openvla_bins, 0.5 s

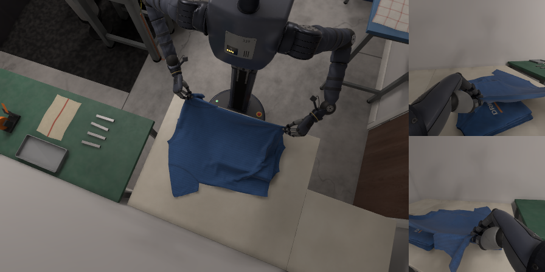R -78 -227 1320, 65 57 51, -35 81 -47, 0, tips 13 41 124, 21 50 126, 1 51 126, -12 47 122, -27 49 109. L 428 -38 1225, -68 13 72, 35 -81 47, 0, tips 15 -41 125, 22 -53 126, 5 -49 126, -13 -47 122, -28 -49 109. Base. Camera 2196, -8 -26 -96

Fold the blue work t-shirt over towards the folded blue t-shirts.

142 105 167 124 128 129 1 128 128 128 128 128 128 128 128 128 128 128 128 128 128 128 141 107 160 124 127 129 1 128 128 128 128 128 128 128 128 128 128 128 128 128 128 128 128 128 128
